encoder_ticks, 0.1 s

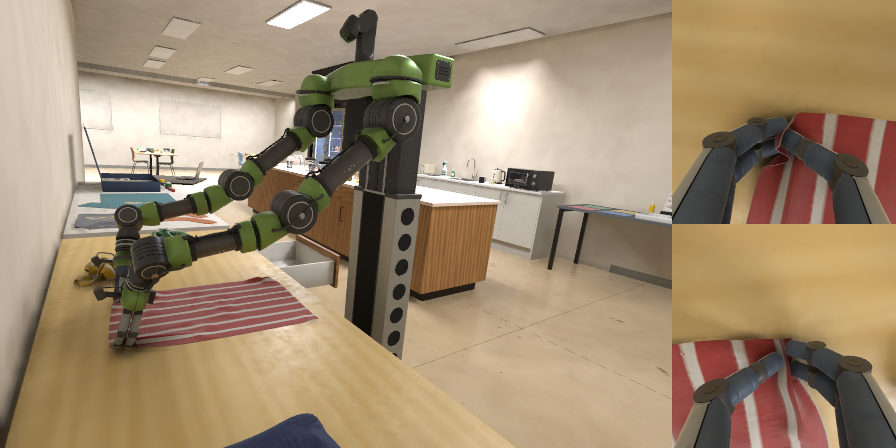R joints 0 45 33 36 -72 81, 735 -172 816, 13 -10 -99, -6 -99 9, 3, tips 0 -10 142, 12 10 144, -12 11 145. L joints -5 42 38 38 -67 77, 750 110 817, 28 6 -96, -1 -100 -7, 0, tips 0 3 141, 12 -5 143, -12 -8 144. Torso joints 647. Base. Camera 784 1032 1309, -54 -81 -21, -84 54 7
2047,2562,2422,2458,1227,2970,3,0,-10,142,12,10,144,-12,11,145,1990,2524,2480,2485,1288,2919,0,0,3,141,12,-5,143,-12,-8,144,647,0,0,2048

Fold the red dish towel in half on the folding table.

2039,2563,2418,2447,1236,2976,0,0,9,132,12,-6,137,-12,-6,138,1990,2526,2470,2489,1295,2913,0,0,-12,131,12,7,138,-12,8,137,647,0,0,2048
